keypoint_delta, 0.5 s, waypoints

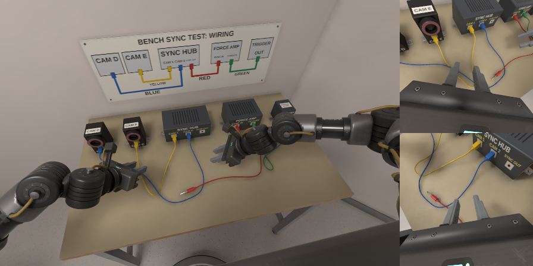R 59 633 401, -62 76 20, 31 0 95, 32. L -207 578 320, 28 71 65, 92 0 -40, 32. Base. Camera 726, 0 78 63, 100 0 0

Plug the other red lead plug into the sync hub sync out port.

R435521467530501408468501408 L500500500 B500500500
